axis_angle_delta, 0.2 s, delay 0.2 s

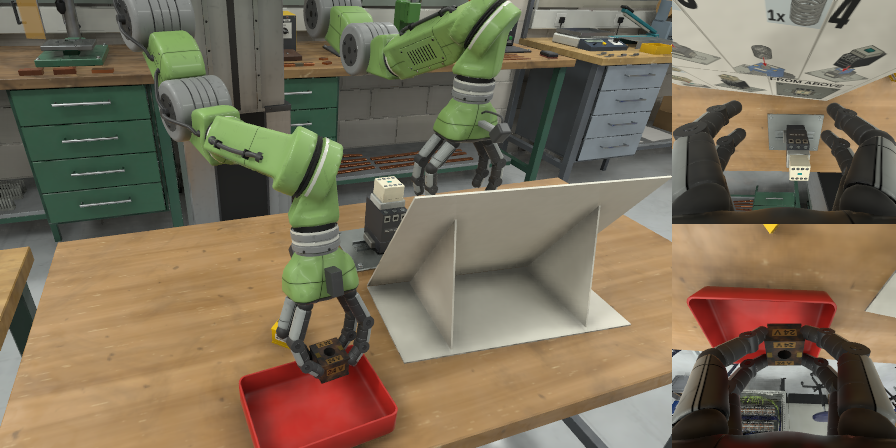R 638 -83 79, 29 0 -96, -2 100 0, 33, tips 19 -23 146, 18 25 146, -18 25 146, -18 -24 146. L 502 209 210, 0 1 -100, -13 -99 -1, 95, tips 19 55 146, 18 -55 147, -18 -55 147, -18 55 147. Base. Camera 1029 -282 536, -77 40 -50, 44 90 4

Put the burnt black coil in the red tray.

right position: 0.4 -0.2 -3.3; gripper: 1.8; thumb: 0.0 3.3 -1.7; index: 0.0 -4.6 -2.6; middle: 0.0 -4.6 -2.5; ring: 0.0 4.4 -2.4
left position: 0.1 0.0 0.0; rotation: -0.07 1.00 0.02 0.1; gripper: 9.5; thumb: 0.0 0.0 0.1; index: 0.0 0.0 0.0; middle: 0.0 0.0 0.0; ring: 0.0 0.0 0.0
